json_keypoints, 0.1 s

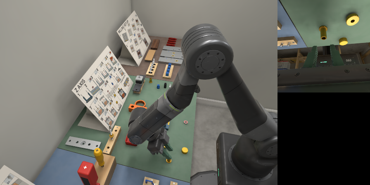R 384 43 73, -57 0 -82, 0 -100 0, 30. Base. Camera 382 483 811, 21 -71 -67, -96 -27 -2
{"arm": {"points": [452.4, 43.3, 171.1, 383.9, 68.1, 72.7, 383.7, 18.6, 72.7]}, "base": [0.0, 0.0, 0.000]}

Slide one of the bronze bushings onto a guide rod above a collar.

{"arm": {"points": [453.4, 42.1, 147.5, 384.8, 67.0, 49.1, 384.6, 17.5, 49.1]}, "base": [0.1, 0.3, 0.000]}
